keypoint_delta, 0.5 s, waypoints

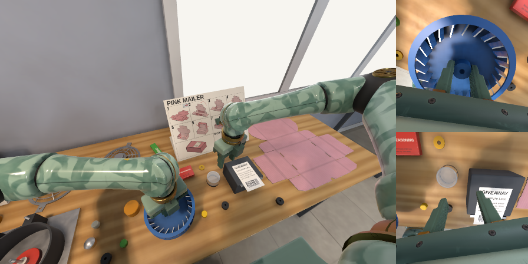R 108 444 323, 0 100 0, 80 1 60, 51. L -87 477 166, 0 100 1, 80 -1 59, 27. Base. Camera 1384, 0 67 74, 100 0 0

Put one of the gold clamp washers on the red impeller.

R416546557541500474459499528 L500467501478500482522500514 B500500500
